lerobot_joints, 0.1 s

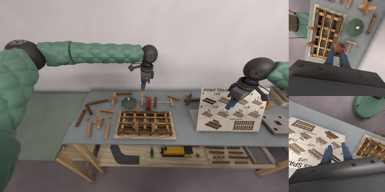R joints 116 82 -119 132 90 -86 16, 542 -428 1163, 0 0 -100, -54 84 0, 30. L joints 93 30 -95 110 90 -94 -6, 690 21 1156, -1 15 -99, 100 6 0, 17. Torso joints 832. Base. Head 1 43. Camera 146 -2 1596, 73 2 -69, 3 -100 0
{"right_j1.pos": 116.4, "right_j2.pos": 81.9, "right_j3.pos": -118.9, "right_j4.pos": 131.6, "right_j5.pos": 90.5, "right_j6.pos": -85.7, "right_j7.pos": 15.9, "right_grip.pos": 27, "left_j1.pos": 93.3, "left_j2.pos": 29.6, "left_j3.pos": -95.5, "left_j4.pos": 109.8, "left_j5.pos": 90.2, "left_j6.pos": -93.8, "left_j7.pos": -6.3, "left_grip.pos": 16, "t1.pos": 832.4, "forward.pos": 0.0, "left.pos": 0.0, "turn_left.pos": 0.0, "pan.pos": 1.4, "tilt.pos": 43.0}

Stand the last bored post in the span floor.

{"right_j1.pos": 116.6, "right_j2.pos": 81.9, "right_j3.pos": -118.7, "right_j4.pos": 131.6, "right_j5.pos": 90.7, "right_j6.pos": -85.9, "right_j7.pos": 15.9, "right_grip.pos": 27, "left_j1.pos": 92.8, "left_j2.pos": 24.7, "left_j3.pos": -96.0, "left_j4.pos": 107.9, "left_j5.pos": 89.9, "left_j6.pos": -93.1, "left_j7.pos": -5.3, "left_grip.pos": 0, "t1.pos": 829.5, "forward.pos": 0.0, "left.pos": 0.0, "turn_left.pos": 0.0, "pan.pos": 1.3, "tilt.pos": 42.9}
